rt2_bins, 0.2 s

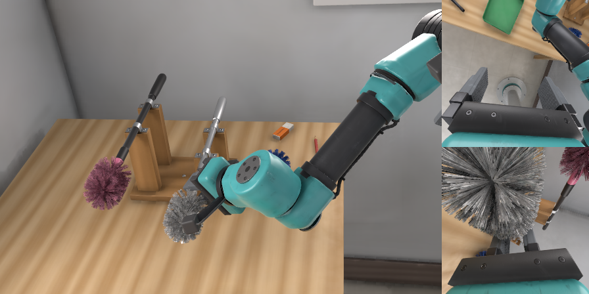R 891 1 924, 67 -55 -50, 57 -6 82, 25. L 513 192 1144, 44 -5 -90, 1 -100 6, 94. Camera 730 769 1575, 12 -80 -59, -99 -7 -10

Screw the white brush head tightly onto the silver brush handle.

0 130 128 129 133 165 128 188 128 128 128 128 128 128 0
